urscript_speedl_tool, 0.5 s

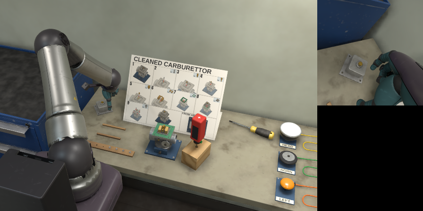R -230 1014 1205, 0 100 0, -26 0 97, 46, tips 15 5 123, 15 89 124, 6 43 74, -10 40 66, -21 39 60. Base. Camera 1097, 0 65 76, 100 0 0

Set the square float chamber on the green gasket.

speedl(in_tool([0.010, 0.069, 0.051, 0.00, 0.00, -0.15]), a=5)
rq_move(132)
set_thumb([0.000, 0.000, 0.000])
set_index([0.000, 0.000, 0.000])
set_middle([0.000, 0.000, 0.000])
set_ring([0.000, 0.000, 0.000])
set_little([0.000, 0.000, 0.000])
set_base([0.000, 0.000, 0.000])
